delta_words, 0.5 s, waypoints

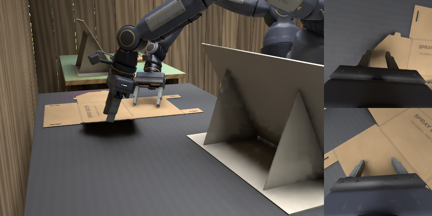R -58 333 1217, -14 75 -65, -98 0 21, 80. L -151 284 911, -33 95 -1, -30 -10 95, 45. Base. Camera 351, 0 28 96, 100 0 0

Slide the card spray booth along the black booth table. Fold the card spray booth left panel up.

R right 2 down 8 near 1 tipaway 0 open 1 L left 6 up 39 away 19 tipaway 2 tipright 3 close 1 B500500500
